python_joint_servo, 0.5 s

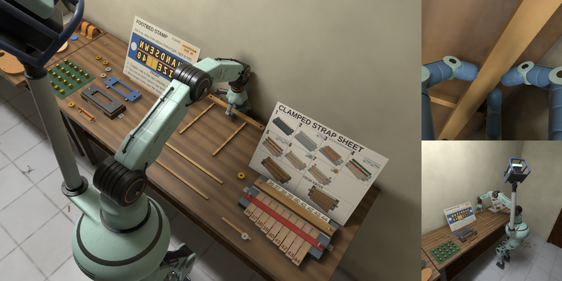R joints -4 55 60 -1 55 5, 635 43 834, 2 0 -100, 100 -2 2, 24, tips 0 -24 132, 14 11 130, -13 11 130. Torso joints 268. Base. Camera -245 -525 1954, 48 39 -79, 63 -77 0
arm.servo_j([-0.066, 0.964, 1.053, -0.014, 0.963, 0.091])
arm.gripper.move(0.024)
arm.move_thumb(0.000, -0.024, 0.132)
arm.move_index(0.014, 0.011, 0.130)
arm.move_middle(-0.013, 0.011, 0.130)
torso.move(0.268)
base.move(0.000, 0.000, 0.000)

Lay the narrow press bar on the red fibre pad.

arm.servo_j([-0.067, 0.922, 1.055, -0.014, 1.006, 0.090])
arm.gripper.move(0.009)
arm.move_thumb(0.000, -0.017, 0.129)
arm.move_index(0.011, 0.005, 0.127)
arm.move_middle(-0.011, 0.006, 0.128)
